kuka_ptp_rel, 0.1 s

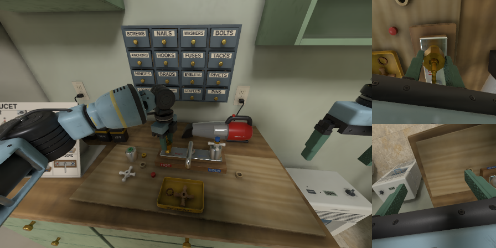R joints 140 58 -88 109 -68 108 -126, 425 -301 244, -1 0 -100, 0 100 0, 110. L joints 117 25 -86 79 92 -96 -53, 574 140 101, 0 0 -100, 96 -29 0, 37. Torso joints 433. Base. Head 7 32. Camera 188 11 455, 84 10 -54, 12 -99 0

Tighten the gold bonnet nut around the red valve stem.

R: PTP_REL {A1 0.06, A2 -0.02, A3 0.03, A4 -0.02, A5 0.03, A6 0.05, A7 0.02}
L: PTP_REL {A1 0.43, A2 0.11, A3 -0.57, A4 0.10, A5 0.39, A6 0.34, A7 -12.05}
L: GRIP(0.4)
